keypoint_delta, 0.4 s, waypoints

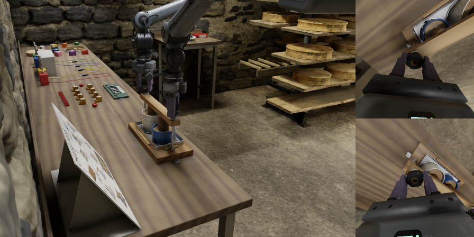R -142 451 1333, 0 100 0, 95 0 -30, 42. L -11 453 1068, 0 100 0, 26 0 97, 42. Base. Camera 653, 1 41 91, 100 -1 0

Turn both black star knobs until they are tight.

R500500500532500532468500468 L501500500535500467465500533 B500500500
